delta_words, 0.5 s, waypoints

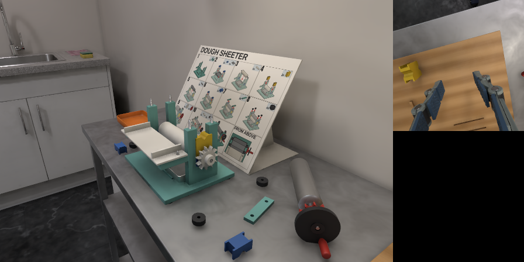R 247 256 140, -1 100 1, -54 -1 84, 60. Base. Camera 1171, -1 40 92, 100 2 0

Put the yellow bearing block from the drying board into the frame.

R right 32 down 18 near 104 tipaway 0 B500500500
